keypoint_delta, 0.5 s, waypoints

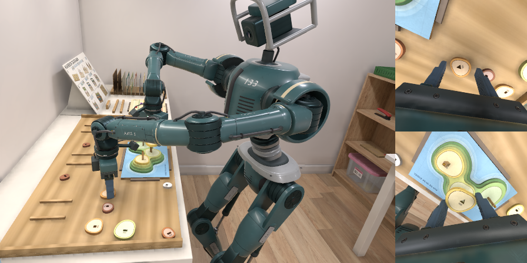R -136 476 914, 0 100 -1, -89 0 45, 60. L -235 537 684, 0 100 0, 37 0 -93, 63. Base. Camera 574, 4 42 91, 100 -9 0

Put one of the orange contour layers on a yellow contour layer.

R500513501489501506511501495 L499517501493499524509499474 B500500500
